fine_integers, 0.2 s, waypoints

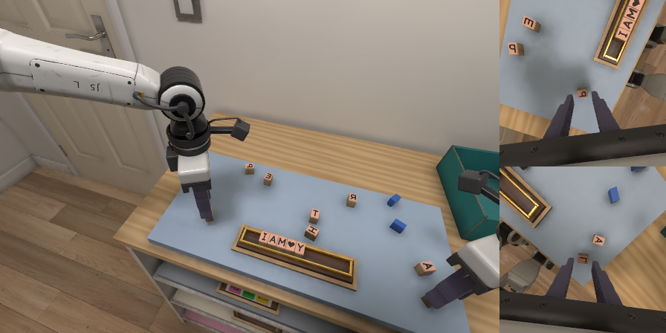R 358 -268 76, 0 0 -100, 49 -87 0, 38. L 438 186 78, 0 -1 -100, -92 -40 0, 38. Base. Camera 149 19 512, 69 16 -71, 23 -97 0
35845,-26757,7647,30369,8011,-63,3802,43801,18606,7813,26225,-17175,29,3802,0,0,0

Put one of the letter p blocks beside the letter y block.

35844,-26756,7685,30361,8014,-63,3802,43833,18697,7723,26251,-17206,15,3802,-5,1,0
